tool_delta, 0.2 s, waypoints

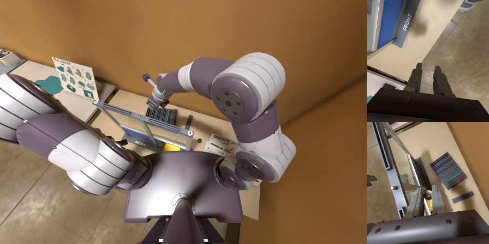R -149 502 361, -43 87 22, 52 4 85, 21. L -382 647 166, -22 98 3, 1 4 -100, 28. Base. Head 0 62. Camera 1713, 0 88 47, 100 0 0

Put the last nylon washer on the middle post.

R516457477505499486479 L500500500500500500500 B500500500 E501500
